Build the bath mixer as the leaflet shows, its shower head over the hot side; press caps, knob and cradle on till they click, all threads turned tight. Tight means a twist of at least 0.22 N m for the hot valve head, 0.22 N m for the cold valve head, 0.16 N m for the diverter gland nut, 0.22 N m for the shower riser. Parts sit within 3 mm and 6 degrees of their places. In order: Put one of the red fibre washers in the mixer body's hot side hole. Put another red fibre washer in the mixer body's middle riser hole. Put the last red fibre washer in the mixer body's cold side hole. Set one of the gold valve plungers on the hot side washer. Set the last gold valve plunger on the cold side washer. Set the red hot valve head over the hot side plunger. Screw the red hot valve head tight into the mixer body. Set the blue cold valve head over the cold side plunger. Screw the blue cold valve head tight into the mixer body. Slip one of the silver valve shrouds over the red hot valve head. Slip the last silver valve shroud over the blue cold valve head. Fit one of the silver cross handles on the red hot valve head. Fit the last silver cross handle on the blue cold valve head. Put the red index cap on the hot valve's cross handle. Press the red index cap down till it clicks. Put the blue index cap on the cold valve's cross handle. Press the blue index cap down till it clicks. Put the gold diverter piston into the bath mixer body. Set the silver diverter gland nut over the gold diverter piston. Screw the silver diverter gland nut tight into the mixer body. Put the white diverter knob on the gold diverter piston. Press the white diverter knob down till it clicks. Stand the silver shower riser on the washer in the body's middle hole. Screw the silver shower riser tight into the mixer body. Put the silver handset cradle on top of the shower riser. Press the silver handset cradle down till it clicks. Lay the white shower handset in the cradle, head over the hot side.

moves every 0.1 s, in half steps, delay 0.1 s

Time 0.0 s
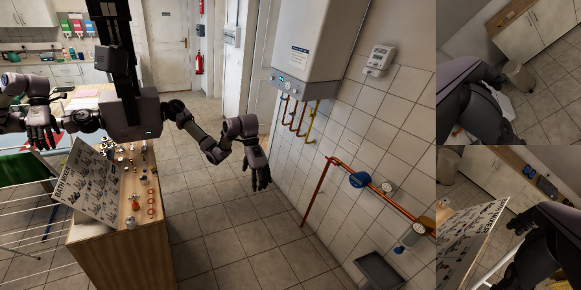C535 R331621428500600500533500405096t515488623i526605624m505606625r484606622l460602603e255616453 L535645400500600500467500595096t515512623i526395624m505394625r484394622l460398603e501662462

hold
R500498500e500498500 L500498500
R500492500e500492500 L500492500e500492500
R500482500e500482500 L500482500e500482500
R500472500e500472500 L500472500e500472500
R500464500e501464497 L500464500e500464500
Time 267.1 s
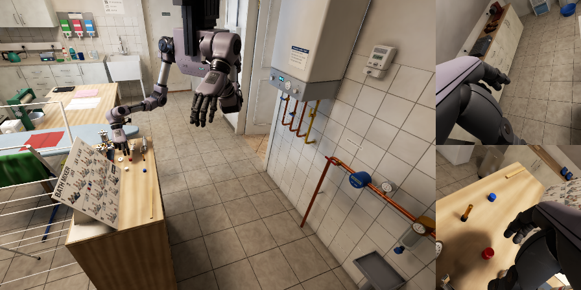C535 R362691505499600500550500413065t515507624i524587625m505587625r489540566l473538559e399639587 L490576402500600500552500586096t515512623i526395624m505394625r484394622l460398603e515593468

R523512485499476498500
R509504493500490500500
hold
hold
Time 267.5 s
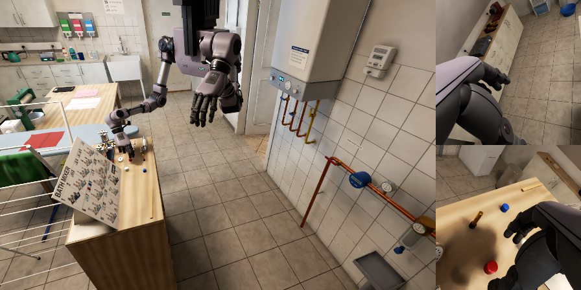C535 R366693502500600500563500422065t515507624i524587625m505587625r489540566l473538559e400637580 L490576402500600500552500586096t515512623i526395624m505394625r484394622l460398603e515593468

hold
hold
R499518502t500503500i500496500m500497500
R497534503t500507500i499493500m500493500
R497542503t500510500i499490500m500490500
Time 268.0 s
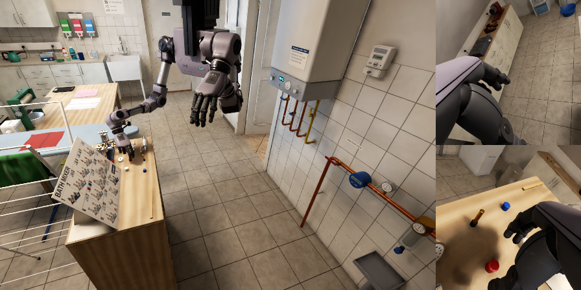C535 R366697502500600500563500422060t515509625i524583625m505585625r489540566l473538559e399637580 L490576402500600500552500586096t515512623i526395624m505394625r484394622l460398603e515593468

R496538501t500511500i499489500m500489500
R498532501t500510500i499490500m500489500
R500526500t500503500i500495500m500495500
R500516500t500503500i500497500m500496500
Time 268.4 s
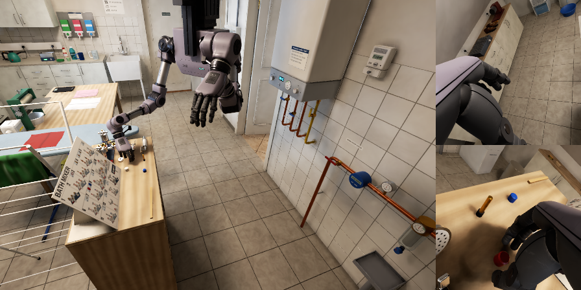C535 R365703502500600500563500422037t515520625i523572625m505573625r489540566l473538559e399636578 L490576402500600500552500586096t515512623i526395624m505394625r484394622l460398603e515593468

Rt500500499m500499500
Rt500505499i500497499m500497499r500500498l500500499
Rt500502500i500499500m500499500r500501500l500499500
Rt500502500i500499500m500499500r500501500
Rt500499501r500500501l500500501
Rt500503500i500497500m500496500
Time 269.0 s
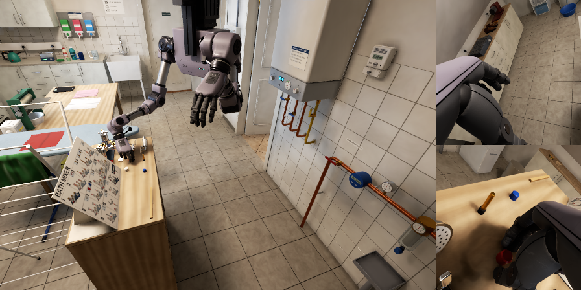C535 R365704502500600500563500422031t515523624i522570625m505570625r489541566l473537559e398636578 L490576402500600500552500586096t515512623i526395624m505394625r484394622l460398603e515593468

Rt500504500i500496500
Rt500505500i500496500m500496500
Rt500504500i500496500m500496500
Rt500504500i500496500m500496500
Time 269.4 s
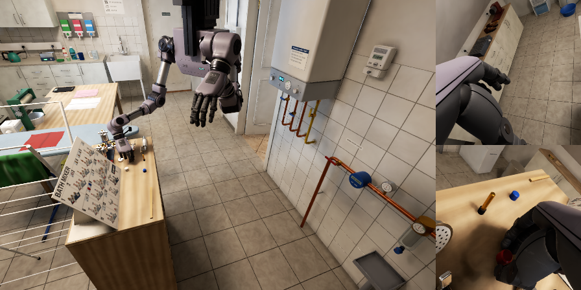C535 R365704502500600500562500422022t515528624i522565625m505565625r489540566l473538560e398636578 L490576402500600500552500586096t515512623i526395624m505394625r484394622l460398603e515593468

Rt500504500i500496500m500496500
Rt500504500i500495500m500496500
Rt500504500i500495500m500496500
Rt500499500i500499500m500495500
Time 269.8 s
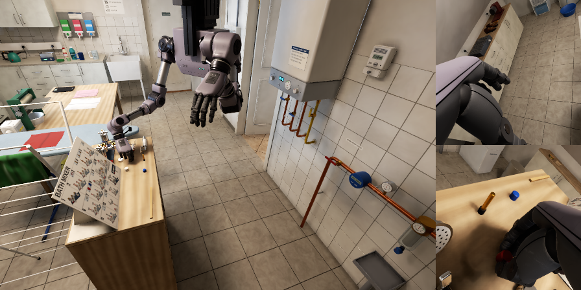C535 R365704502500600500562500422015t515531625i522561626m505561625r489540566l473538560e398636578 L490576402500600500552500586096t515512623i526395624m505394625r484394622l460398603e515593468

Rt500504499i500499499m500499499
Rt501509497i500497498m500498498r500500498l500500498
Rt501514496i500495498m500498498r500500497
R500496500t501510497i500496499l500500497
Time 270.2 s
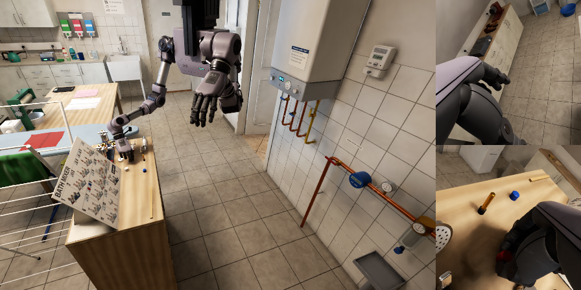C535 R365704502500600500563500422014t515532624i522561625m505560625r489540565l473538559e398636578 L490576402500600500552500586096t515512623i526395624m505394625r484394622l460398603e515593468

R500478500t500508498i500495499r500500497
R498458499r500500497l500500498
R484438494500504500500l500500498
R468422490500510500500r500500497l500500498
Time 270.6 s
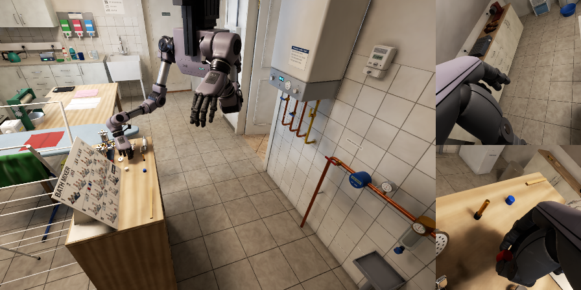C535 R364696502500600500562500421013t515532624i522561625m505560625r489540561l473538556e398636579 L490576402500600500552500586096t515512623i526395624m505394625r484394622l460398603e515593468

R449412483500514500500
R438410480500518500500r500501497l500501498
R425410476500520500500
R420418475499522498500
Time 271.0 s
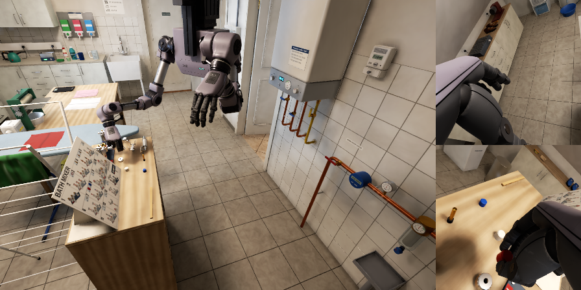C535 R354680499499600500553500415013t515532624i522561625m505560625r488541558l473538554e393634579 L490576402500600500552500586096t515512623i526395624m505394625r484394622l460398603e515593468

R418428473499524498500r500501498l500501498
R413436473500526500500
R427454477501522502500
R448470484500516500500
